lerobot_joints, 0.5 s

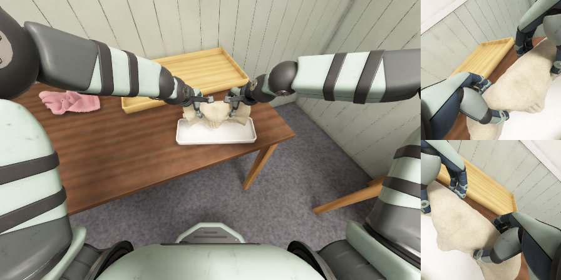R joints 135 24 45 106 33 3 -9, 558 -71 112, 3 24 -97, 99 10 5, 50, tips 12 8 105, 18 71 105, 3 71 105, -11 69 103. L joints 147 0 25 107 12 0 15, 555 39 112, 5 -25 -97, -100 1 -5, 50, tips 13 -7 104, 18 -70 105, 3 -69 105, -10 -67 102. Torso joints 601. Base. Head 0 55. Camera 127 3 523, 57 0 -82, 0 -100 0
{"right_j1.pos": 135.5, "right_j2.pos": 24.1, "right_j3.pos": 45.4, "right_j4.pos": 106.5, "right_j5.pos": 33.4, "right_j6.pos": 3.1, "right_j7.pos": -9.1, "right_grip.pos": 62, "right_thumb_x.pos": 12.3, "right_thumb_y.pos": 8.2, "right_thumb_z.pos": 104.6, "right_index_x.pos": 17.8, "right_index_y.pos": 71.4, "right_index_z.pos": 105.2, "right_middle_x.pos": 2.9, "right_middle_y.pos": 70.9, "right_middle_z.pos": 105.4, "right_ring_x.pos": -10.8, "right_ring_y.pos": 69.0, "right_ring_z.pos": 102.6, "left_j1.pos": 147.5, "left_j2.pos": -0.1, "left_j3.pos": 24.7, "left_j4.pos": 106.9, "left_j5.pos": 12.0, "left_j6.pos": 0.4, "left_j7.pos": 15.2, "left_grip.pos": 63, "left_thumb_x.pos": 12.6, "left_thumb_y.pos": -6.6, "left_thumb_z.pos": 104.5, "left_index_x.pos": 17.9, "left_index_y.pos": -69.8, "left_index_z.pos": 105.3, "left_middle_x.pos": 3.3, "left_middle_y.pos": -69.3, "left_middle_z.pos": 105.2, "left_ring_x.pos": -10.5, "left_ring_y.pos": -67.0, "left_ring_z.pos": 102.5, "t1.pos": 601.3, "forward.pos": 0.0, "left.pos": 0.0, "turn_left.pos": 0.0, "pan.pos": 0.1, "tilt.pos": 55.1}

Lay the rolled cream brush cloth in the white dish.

{"right_j1.pos": 135.5, "right_j2.pos": 24.3, "right_j3.pos": 45.3, "right_j4.pos": 106.6, "right_j5.pos": 33.3, "right_j6.pos": 3.1, "right_j7.pos": -9.2, "right_grip.pos": 44, "right_thumb_x.pos": 12.9, "right_thumb_y.pos": 22.4, "right_thumb_z.pos": 103.5, "right_index_x.pos": 17.7, "right_index_y.pos": 64.6, "right_index_z.pos": 104.6, "right_middle_x.pos": 3.1, "right_middle_y.pos": 67.0, "right_middle_z.pos": 105.0, "right_ring_x.pos": -10.3, "right_ring_y.pos": 66.0, "right_ring_z.pos": 102.1, "left_j1.pos": 147.5, "left_j2.pos": -0.3, "left_j3.pos": 24.9, "left_j4.pos": 106.8, "left_j5.pos": 12.1, "left_j6.pos": 0.3, "left_j7.pos": 15.4, "left_grip.pos": 44, "left_thumb_x.pos": 13.6, "left_thumb_y.pos": -20.6, "left_thumb_z.pos": 103.5, "left_index_x.pos": 17.7, "left_index_y.pos": -61.8, "left_index_z.pos": 104.7, "left_middle_x.pos": 3.5, "left_middle_y.pos": -66.3, "left_middle_z.pos": 104.9, "left_ring_x.pos": -10.2, "left_ring_y.pos": -64.1, "left_ring_z.pos": 102.2, "t1.pos": 601.4, "forward.pos": 0.1, "left.pos": -0.3, "turn_left.pos": 0.0, "pan.pos": 0.0, "tilt.pos": 55.1}
